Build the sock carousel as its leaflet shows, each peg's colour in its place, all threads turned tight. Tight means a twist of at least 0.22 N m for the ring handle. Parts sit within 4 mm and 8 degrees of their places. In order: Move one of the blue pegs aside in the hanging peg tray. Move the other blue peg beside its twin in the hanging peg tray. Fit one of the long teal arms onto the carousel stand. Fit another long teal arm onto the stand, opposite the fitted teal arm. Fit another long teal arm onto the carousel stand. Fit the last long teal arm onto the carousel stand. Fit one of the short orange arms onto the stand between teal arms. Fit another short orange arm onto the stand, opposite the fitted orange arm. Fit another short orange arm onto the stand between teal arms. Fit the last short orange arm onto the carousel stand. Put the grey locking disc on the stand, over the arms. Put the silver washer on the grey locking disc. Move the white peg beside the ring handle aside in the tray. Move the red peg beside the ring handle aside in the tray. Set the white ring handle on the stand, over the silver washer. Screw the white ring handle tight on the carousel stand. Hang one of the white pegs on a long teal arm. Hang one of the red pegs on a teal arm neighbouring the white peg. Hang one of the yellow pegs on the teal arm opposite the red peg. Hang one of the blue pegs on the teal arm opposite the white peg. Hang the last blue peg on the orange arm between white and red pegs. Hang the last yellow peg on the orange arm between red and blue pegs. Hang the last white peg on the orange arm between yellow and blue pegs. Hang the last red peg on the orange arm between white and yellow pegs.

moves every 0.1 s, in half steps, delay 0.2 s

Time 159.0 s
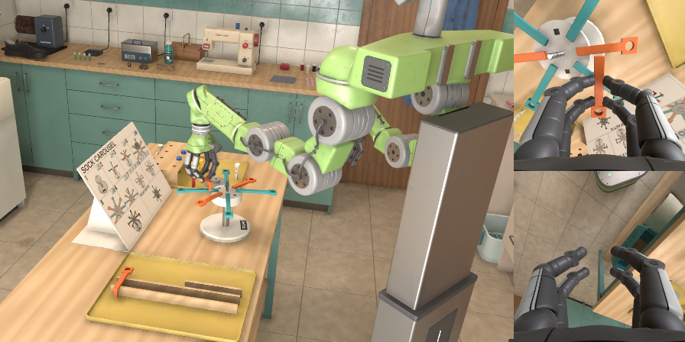C525 R590689680500600500410500457034t518475646i518525646m482525646r482476647e621647612 L470687636502600498429500430007t518511645i518488646m482488646r482511645e517628578

L510512520502494502500
hold
L502500498502500500500
hold
hold
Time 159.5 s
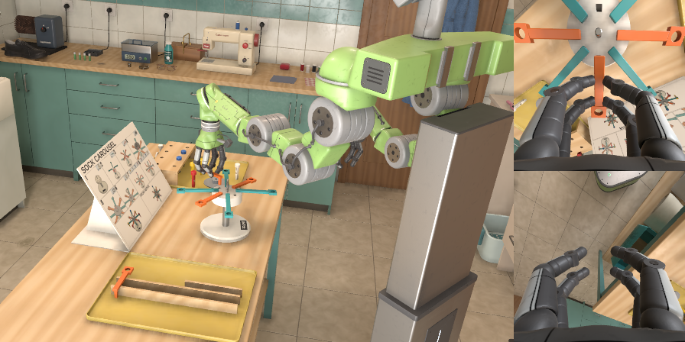C525 R590689680500600500410500457034t518475646i518525646m482525646r482476647e621647612 L474690645502600499435500424007t518511645i518488646m482488646r482511645e517628582

hold
hold
L500498496
L500498494
hold
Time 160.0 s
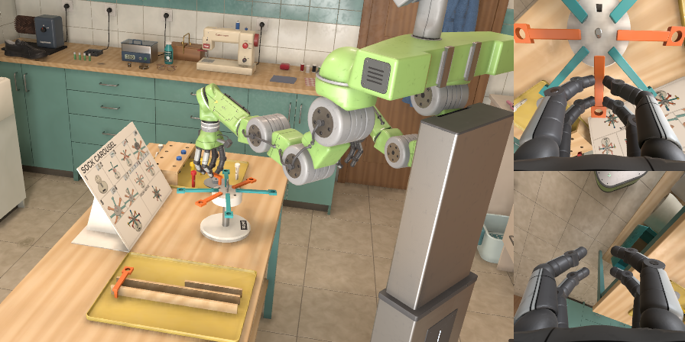C525 R590689680500600500410500457034t518475646i518525646m482525646r482476647e621647612 L474690645502600499434501424007t518511645i518488646m482488646r482511645e517628582

hold
hold
L502510502
L502518504
L502520504i500542469m500541470r500460472
